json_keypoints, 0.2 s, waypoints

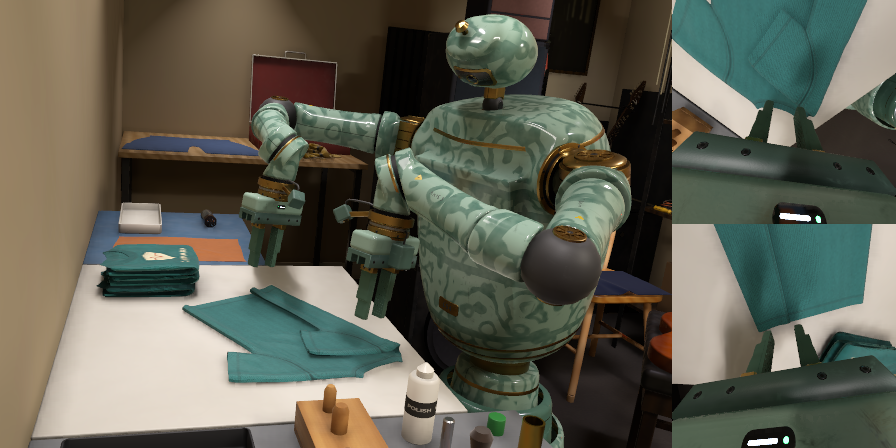R 500 -142 74, 14 3 -99, 96 26 15, 30. L 439 145 79, 15 4 -99, -95 -26 -15, 30. Base. Camera 975 939 443, -49 -84 -24, -87 48 9
{"right": {"points": [482.9, -145.1, 192.7, 476.3, -147.9, 70.4, 523.9, -135.2, 77.7]}, "left": {"points": [420.9, 140.7, 197.5, 414.9, 138.6, 75.1, 462.5, 151.7, 82.7]}, "base": [0.0, 0.0, 0.000]}

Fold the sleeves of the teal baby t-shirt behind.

{"right": {"points": [507.8, -138.4, 195.7, 496.7, -142.2, 73.7, 544.5, -129.4, 79.1]}, "left": {"points": [453.9, 140.4, 199.4, 443.8, 136.4, 77.3, 491.6, 149.6, 83.1]}}
